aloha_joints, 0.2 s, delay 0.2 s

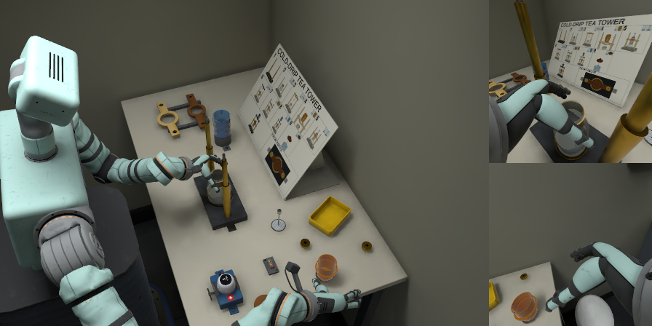R joints 20 57 1 98 65 -55 87, 591 -404 938, 49 59 -64, 77 -64 0, 81, tips 13 -10 103, 18 89 104, 3 90 105. L joints 23 6 -40 122 8 -124 151, 464 65 876, 59 -34 -74, -50 -86 0, 81, tips 12 11 103, 18 -89 104, 4 -90 105. Torso joints 222. Base. Camera 206 -866 2012, 22 63 -75, 94 -35 -1
[0.405, 0.103, -0.694, 2.121, 0.135, -2.158, 2.629, 1.00, 0.012, 0.011, 0.103, 0.018, -0.089, 0.104, 0.004, -0.090, 0.105, 0.343, 1.000, 0.019, 1.719, 1.136, -0.952, 1.519, 1.00, 0.013, -0.010, 0.103, 0.018, 0.089, 0.104, 0.003, 0.090, 0.105, 0.222, 0.000, 0.000, 0.000]

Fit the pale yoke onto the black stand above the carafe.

[0.297, 0.215, -0.745, 2.318, 0.232, -2.219, 2.522, 1.00, 0.013, 0.011, 0.103, 0.018, -0.089, 0.105, 0.004, -0.090, 0.105, 0.343, 0.999, 0.018, 1.721, 1.133, -0.954, 1.522, 1.00, 0.013, -0.010, 0.103, 0.018, 0.089, 0.104, 0.003, 0.090, 0.105, 0.223, 0.000, 0.000, 0.000]
